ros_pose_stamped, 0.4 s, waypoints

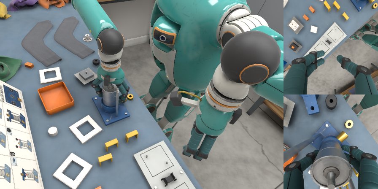R 388 100 69, 0 -1 -100, -78 62 0, 56, tips 0 -36 145, 12 37 146, -12 37 146. L 314 424 243, 0 0 -100, -72 -70 0, 30, tips 0 24 145, 12 -24 147, -12 -24 147. Base. Camera 560 542 629, -38 -55 -75, -88 45 12
right_pose: {position: {x: 0.3876, y: 0.1000, z: 0.0691}, orientation: {x: 0.434, y: -0.901, z: 0.002, w: 0.002}}
right_gripper: {position: 0.0561}
right_thumb: {thumb_x: 0.0000, thumb_y: -0.0363, thumb_z: 0.1451}
right_index: {index_x: 0.0115, index_y: 0.0368, index_z: 0.1464}
right_middle: {middle_x: -0.0115, middle_y: 0.0370, middle_z: 0.1462}
left_pose: {position: {x: 0.3145, y: 0.4244, z: 0.2425}, orientation: {x: 0.922, y: -0.388, z: 0.000, w: 0.002}}
left_gripper: {position: 0.0304}
left_thumb: {thumb_x: 0.0000, thumb_y: 0.0240, thumb_z: 0.1450}
left_index: {index_x: 0.0115, index_y: -0.0236, index_z: 0.1467}
left_middle: {middle_x: -0.0115, middle_y: -0.0236, middle_z: 0.1467}
base: {forward: 0.0000, left: 0.0000, turn_left: 0.000}

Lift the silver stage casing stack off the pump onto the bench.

right_pose: {position: {x: 0.3873, y: 0.1001, z: 0.0795}, orientation: {x: 0.434, y: -0.901, z: 0.001, w: 0.000}}
right_gripper: {position: 0.0350}
right_thumb: {thumb_x: 0.0000, thumb_y: -0.0043, thumb_z: 0.1347}
right_index: {index_x: 0.0115, index_y: 0.0123, index_z: 0.1408}
right_middle: {middle_x: -0.0115, middle_y: 0.0130, middle_z: 0.1405}
left_pose: {position: {x: 0.3143, y: 0.4246, z: 0.2425}, orientation: {x: 0.922, y: -0.386, z: 0.000, w: 0.002}}
left_gripper: {position: 0.0307}
left_thumb: {thumb_x: 0.0000, thumb_y: 0.0252, thumb_z: 0.1450}
left_index: {index_x: 0.0115, index_y: -0.0237, index_z: 0.1463}
left_middle: {middle_x: -0.0115, middle_y: -0.0237, middle_z: 0.1463}
base: {forward: -0.0001, left: 0.0002, turn_left: 0.000}
